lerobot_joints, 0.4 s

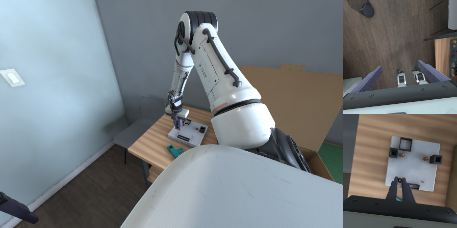R joints -44 146 -30 97 -22 23 65, 356 -593 91, 0 -21 -98, -100 -2 0, 15. L joints 85 25 -79 92 -94 99 -115, 479 95 192, 0 0 -100, 0 -100 0, 128. Torso joints 403. Base. Head -60 34. Camera 114 -77 590, 41 -72 -57, -87 -50 0
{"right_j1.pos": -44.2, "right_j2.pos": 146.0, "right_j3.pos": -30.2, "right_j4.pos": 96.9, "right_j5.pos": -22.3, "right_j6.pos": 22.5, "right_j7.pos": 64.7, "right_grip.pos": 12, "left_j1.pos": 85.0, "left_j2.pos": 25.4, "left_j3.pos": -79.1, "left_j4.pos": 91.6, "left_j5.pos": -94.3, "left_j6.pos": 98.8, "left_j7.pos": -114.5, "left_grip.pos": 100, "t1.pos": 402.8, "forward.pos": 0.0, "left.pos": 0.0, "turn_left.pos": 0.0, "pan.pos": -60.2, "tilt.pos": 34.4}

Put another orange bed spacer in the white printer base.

{"right_j1.pos": -44.7, "right_j2.pos": 145.8, "right_j3.pos": -30.0, "right_j4.pos": 96.8, "right_j5.pos": -22.2, "right_j6.pos": 22.1, "right_j7.pos": 64.7, "right_grip.pos": 5, "left_j1.pos": 85.0, "left_j2.pos": 25.4, "left_j3.pos": -79.1, "left_j4.pos": 91.6, "left_j5.pos": -94.3, "left_j6.pos": 98.8, "left_j7.pos": -114.5, "left_grip.pos": 100, "t1.pos": 402.8, "forward.pos": -0.1, "left.pos": 0.0, "turn_left.pos": 0.0, "pan.pos": -60.1, "tilt.pos": 34.4}
